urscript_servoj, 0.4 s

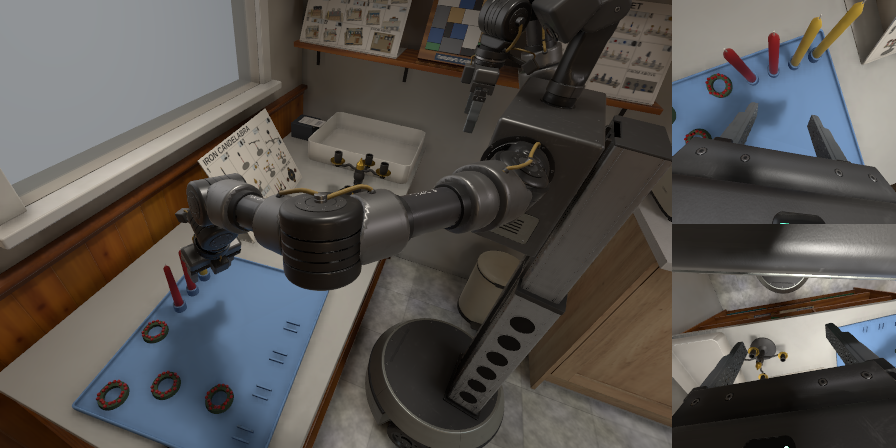R joints 153 3 -83 124 -47 52 -138, 210 15 462, 0 0 -100, -26 97 0, 110. L joints 106 68 -122 86 -51 6 -86, 567 544 158, 37 -12 -92, -29 -96 1, 70. Torso joints 766. Base. Camera 73 863 766, 37 -67 -64, -84 -54 8
servoj([2.6697, 0.0563, -1.4562, 2.1711, -0.8203, 0.9097, -2.4085]) # right
rq_move(0) # right
servoj([1.8562, 1.1806, -2.1270, 1.5065, -0.8905, 0.1126, -1.4982]) # left
rq_move(92) # left
set_torso([0.766])
set_base([0.000, 0.000, 0.0000])

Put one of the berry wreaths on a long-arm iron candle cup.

servoj([1.6869, 1.0958, -2.1100, 1.0947, -0.7215, 0.2686, -1.5732]) # left
set_base([0.000, 0.000, 0.0003])
